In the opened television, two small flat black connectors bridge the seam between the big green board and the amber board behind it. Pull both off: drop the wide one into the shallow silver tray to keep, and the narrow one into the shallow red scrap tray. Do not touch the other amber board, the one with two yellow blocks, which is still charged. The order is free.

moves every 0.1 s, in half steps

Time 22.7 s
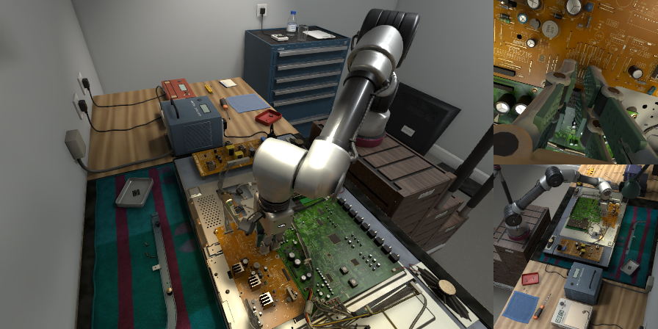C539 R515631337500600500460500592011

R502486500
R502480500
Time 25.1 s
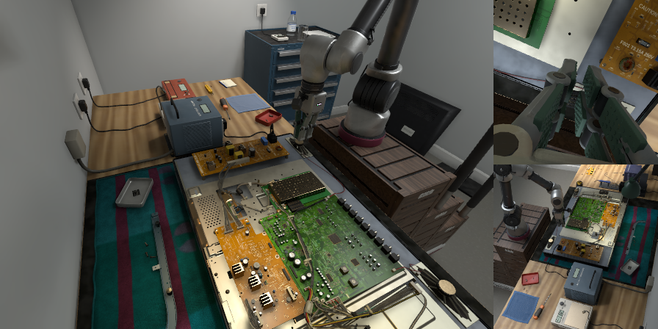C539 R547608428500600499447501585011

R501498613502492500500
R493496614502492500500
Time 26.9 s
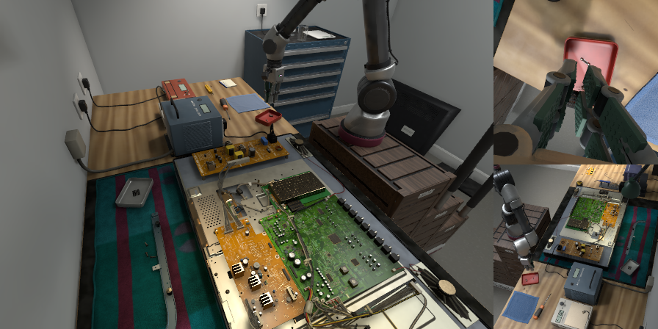C539 R529626522501600499438501578011

R496588520
R497568510
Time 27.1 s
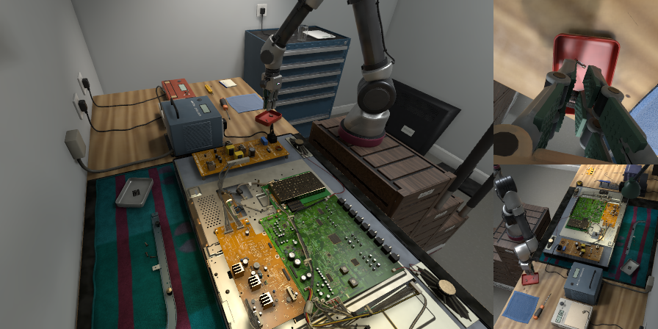C539 R528636525501600499438501578011

R500546504
R500522500
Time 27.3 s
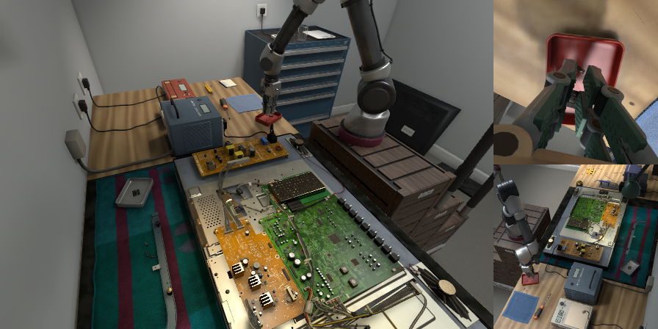C539 R528642525501600499438501578011

hold
hold
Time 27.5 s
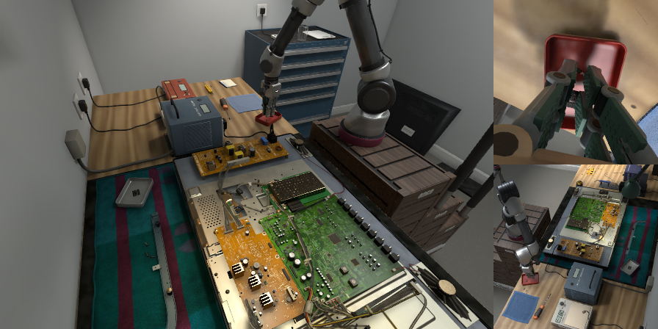C539 R528643525500600500438500578011

R502496500
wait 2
R502496498
R502498496
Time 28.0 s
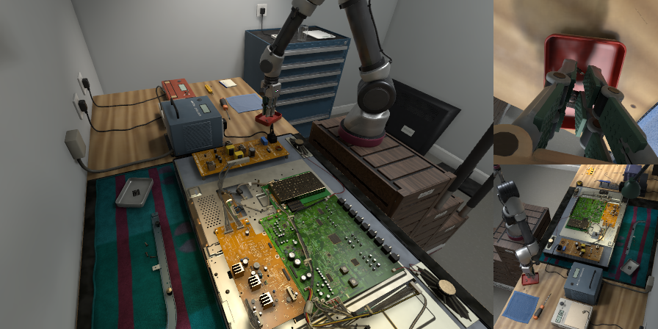C539 R528643525500600500438501578011

hold
hold
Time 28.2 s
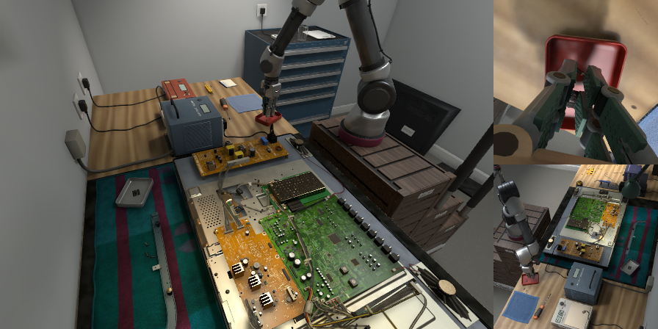C539 R528643525500600500438500578011

hold
R502498500
R500502500
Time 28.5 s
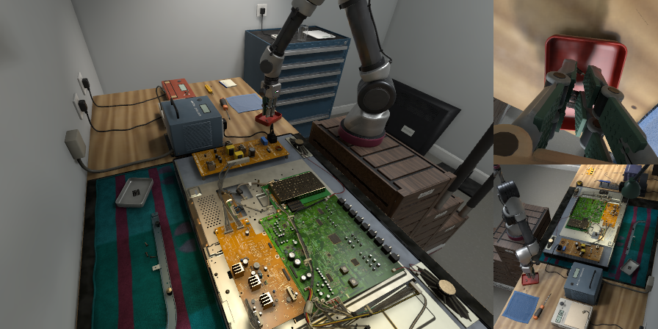C539 R528643525500600500438501578011

R500506502
R500508502
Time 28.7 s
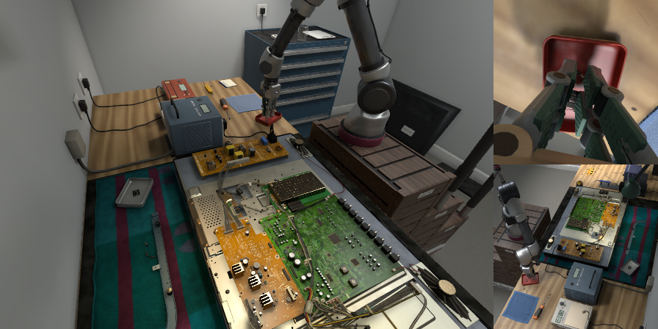C539 R527644525500600499438501578011

R500508502
R498508502
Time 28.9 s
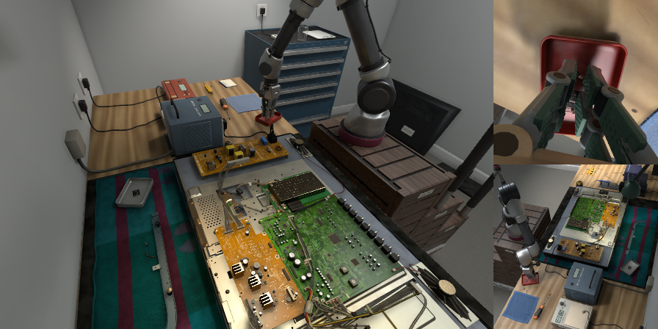C539 R527645525500600499438501578011

R498508502
R500508502
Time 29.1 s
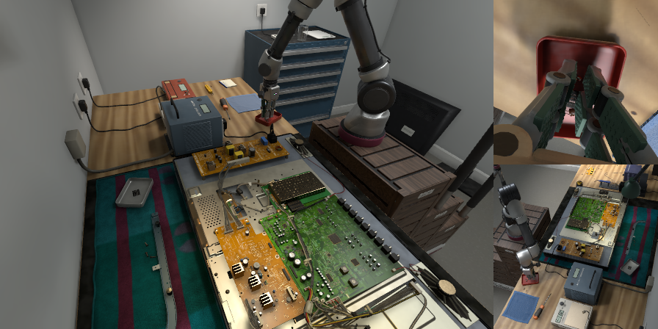C539 R527646526500600499438501578011

R500504500500500500510
R502500500500500500509
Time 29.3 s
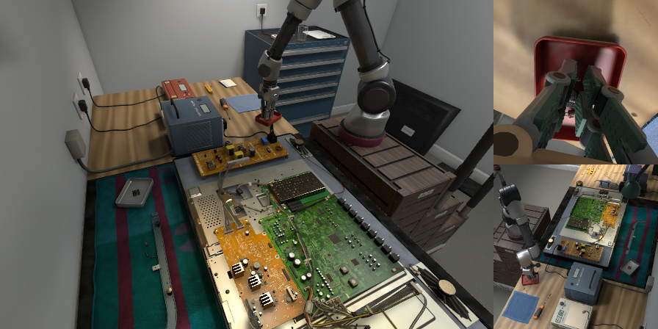C539 R526647526500600499438501578011

hold
hold
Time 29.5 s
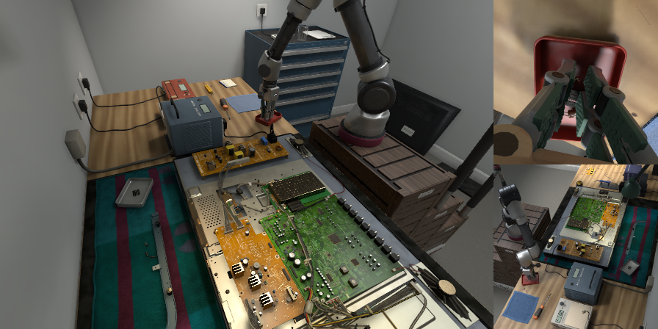C539 R526647526500600499438501578021

hold
hold
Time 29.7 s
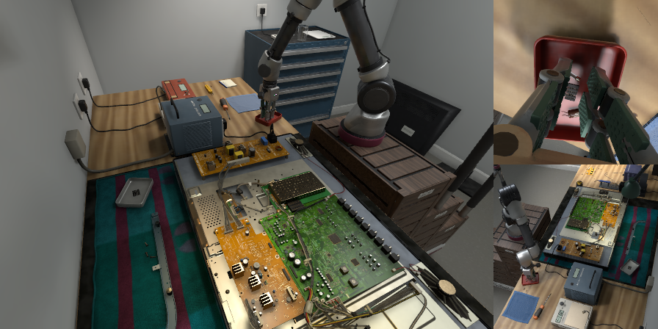C539 R526647526500600499438501578020

hold
hold
R502484498
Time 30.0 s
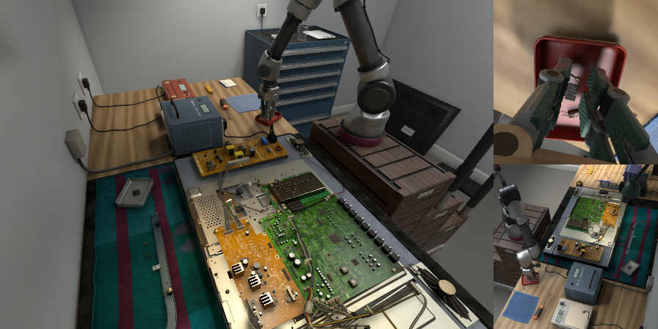C539 R527647526501600499438501578020

R502470498
R502450498
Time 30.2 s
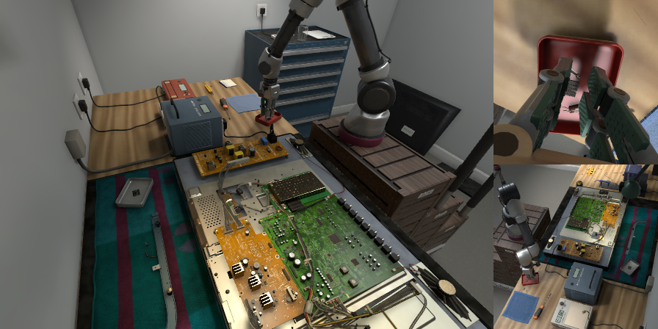C539 R527644526500600499438501578020

R502434500500500500540
R502416500
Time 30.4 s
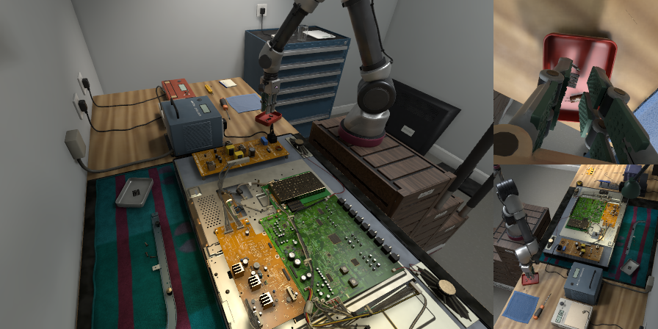C539 R527636526500600500438501578020

R502408500
R500414500
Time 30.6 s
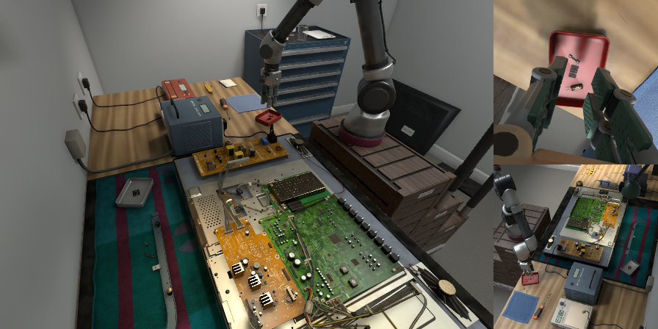C539 R527627526500600500438500578041

R500426500
R502446498500500500500
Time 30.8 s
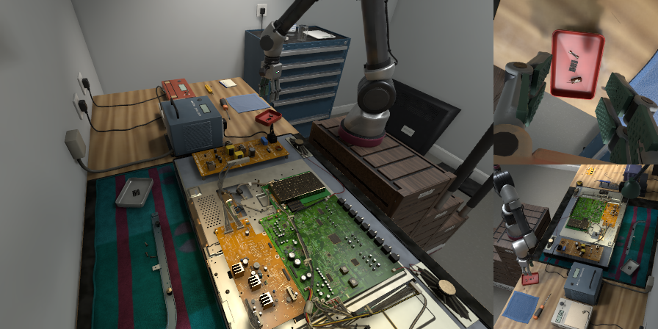C539 R526620526500600500438500578060

R502464498
R502482498
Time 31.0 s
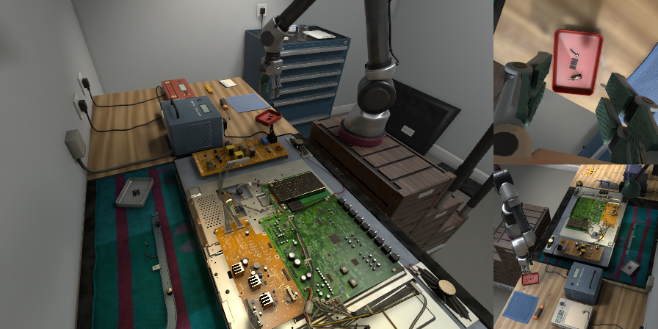C539 R526617526500600500438500578060

hold
hold
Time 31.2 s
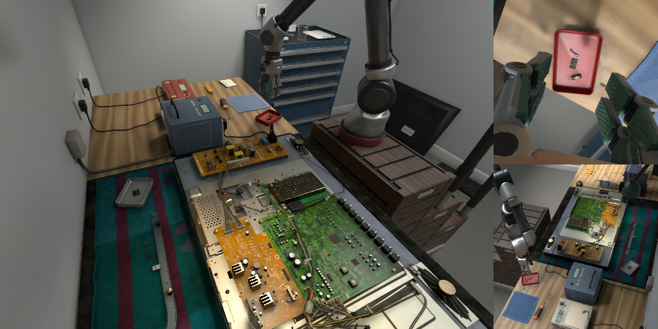C539 R526617526500600500438500578060

hold
hold
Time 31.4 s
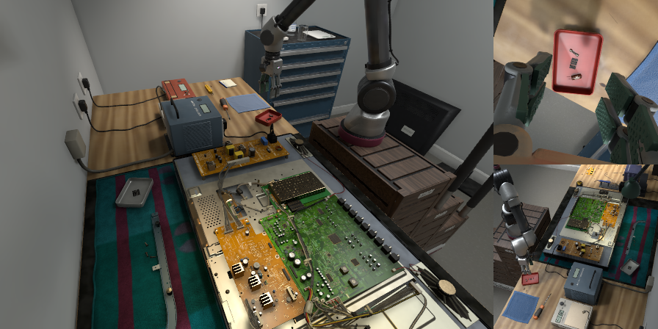C539 R526617526500600500438500578060

hold
hold
